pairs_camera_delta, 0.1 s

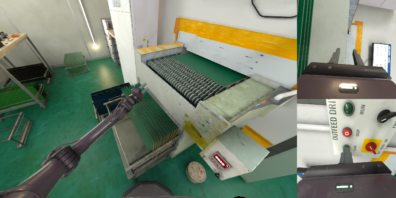R 760 -249 219, 77 -48 42, 13 77 63, 0. L -26 -86 736, 54 -63 56, -5 -69 -72, 40. Base. Head -2 44. Camera 1320, 0 -71 -70

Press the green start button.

R: position x=+4 y=-8 z=+2 | L: position x=+0 y=+0 z=+0 | base forward=+0 left=+0 turn_left=+0.0
